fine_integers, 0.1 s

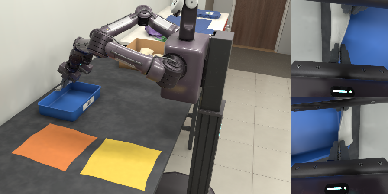R 665 -41 96, 45 11 -88, 89 1 46, 5. L 681 47 90, 46 -10 -88, -89 0 -46, 5. Base. Camera -188 1429 845, 25 -86 -45, -95 -31 6
66455,-4098,9593,19614,20312,5926,475,68108,4682,8980,-19704,20138,-5881,453,0,0,0

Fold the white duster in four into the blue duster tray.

66425,-4157,9612,19597,20310,5890,405,68121,4740,9013,-19706,20131,-5863,579,-1,-11,3
